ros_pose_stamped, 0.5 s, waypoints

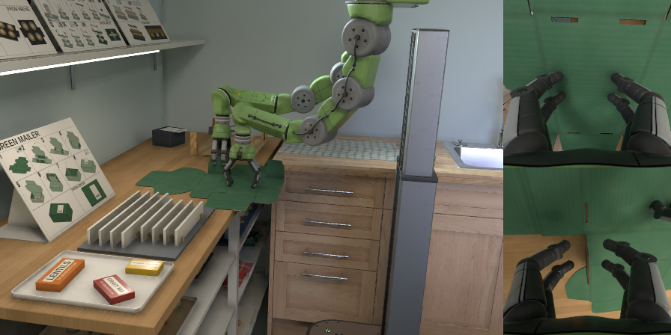R 601 -131 935, 0 9 -100, -4 100 9, 48, tips 18 -32 146, 18 32 146, -18 32 146, -18 -30 146. L 486 5 898, 0 0 -100, 100 4 0, 70, tips 18 43 146, 18 -43 147, -18 -43 147, -18 43 147. Base. Camera 81 1855 1477, 19 -95 -27, -98 -20 2
right_pose: {position: {x: 0.6013, y: -0.1307, z: 0.9347}, orientation: {x: -0.020, y: 0.999, z: 0.044, w: 0.001}}
right_gripper: {position: 0.0478}
right_thumb: {thumb_x: 0.0184, thumb_y: -0.0321, thumb_z: 0.1464}
right_index: {index_x: 0.0184, index_y: 0.0317, index_z: 0.1462}
right_middle: {middle_x: -0.0184, middle_y: 0.0317, middle_z: 0.1461}
right_ring: {ring_x: -0.0184, ring_y: -0.0301, ring_z: 0.1462}
left_pose: {position: {x: 0.4857, y: 0.0052, z: 0.8977}, orientation: {x: 0.692, y: 0.722, z: -0.002, w: 0.001}}
left_gripper: {position: 0.0701}
left_thumb: {thumb_x: 0.0184, thumb_y: 0.0429, thumb_z: 0.1464}
left_index: {index_x: 0.0184, index_y: -0.0433, index_z: 0.1466}
left_middle: {middle_x: -0.0184, middle_y: -0.0430, middle_z: 0.1468}
left_ring: {ring_x: -0.0184, ring_y: 0.0427, ring_z: 0.1467}
base: {forward: 0.0000, left: 0.0000, turn_left: 0.000}

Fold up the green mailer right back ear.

right_pose: {position: {x: 0.6041, y: -0.1314, z: 0.9320}, orientation: {x: -0.020, y: 0.999, z: 0.044, w: 0.000}}
right_gripper: {position: 0.0501}
right_thumb: {thumb_x: 0.0184, thumb_y: -0.0332, thumb_z: 0.1467}
right_index: {index_x: 0.0184, index_y: 0.0334, index_z: 0.1465}
right_middle: {middle_x: -0.0184, middle_y: 0.0331, middle_z: 0.1465}
right_ring: {ring_x: -0.0184, ring_y: -0.0329, ring_z: 0.1457}
left_pose: {position: {x: 0.4847, y: 0.0063, z: 0.8879}, orientation: {x: 0.690, y: 0.724, z: 0.001, w: -0.001}}
left_gripper: {position: 0.0669}
left_thumb: {thumb_x: 0.0184, thumb_y: 0.0430, thumb_z: 0.1464}
left_index: {index_x: 0.0184, index_y: -0.0394, index_z: 0.1468}
left_middle: {middle_x: -0.0184, middle_y: -0.0414, middle_z: 0.1476}
left_ring: {ring_x: -0.0184, ring_y: 0.0466, ring_z: 0.1477}
